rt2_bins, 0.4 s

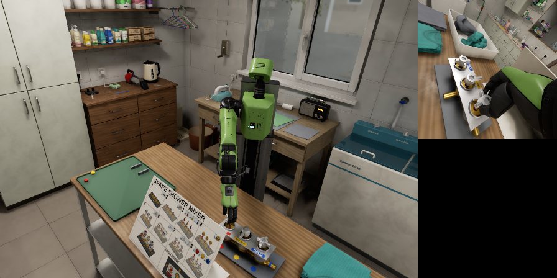R 743 -60 971, -1 2 -100, 98 18 -1, 27, tips 15 25 124, 24 68 125, 7 67 125, -10 43 56. Base. Camera 1588 -23 1775, -87 -15 -47, -19 98 3

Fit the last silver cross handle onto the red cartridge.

0 128 128 126 128 128 128 222 128 128 128 128 128 128 128 128 128 128 128 128 128 128 128
